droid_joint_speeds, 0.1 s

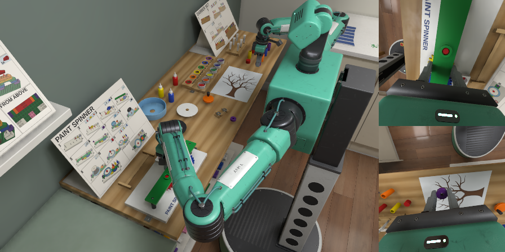R joints 89 102 -88 136 -89 90 -151, 325 -452 126, 0 0 -100, -9 100 0, 27. L joints 74 79 -81 129 83 -87 -40, 415 368 76, 0 0 -100, 100 0 0, 47. Torso joints 681. Base. Camera 0 1052 1050, 33 -66 -68, -90 -44 0

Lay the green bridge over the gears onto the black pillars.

[0.00, 0.00, 0.00, 0.00, 0.00, 0.00, 0.00, 1.00, -0.12, -0.01, -0.06, -0.03, -0.13, 0.12, 0.00, 0.66, 0.000, 0.000, 0.000, 0.00]
